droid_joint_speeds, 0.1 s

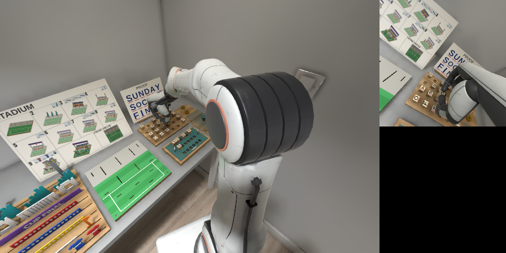R joints 6 5 112 22 39 -61, 628 27 94, 1 1 -100, 92 38 1, 2, tips 24 50 155, 26 83 157, 9 63 89, -14 60 80, -31 59 73. Torso joints 370. Camera 17 125 637, 66 -27 -70, -38 -92 0

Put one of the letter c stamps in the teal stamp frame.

[0.34, -0.42, 0.47, 0.20, 0.15, -0.52, 1.00, 0.000, 0.000, 0.000, 0.000, 0.000, 0.000, 0.000, 0.000, 0.000, -0.008, 0.015, -0.008, 0.000, 0.000, 0.000, 0.000]
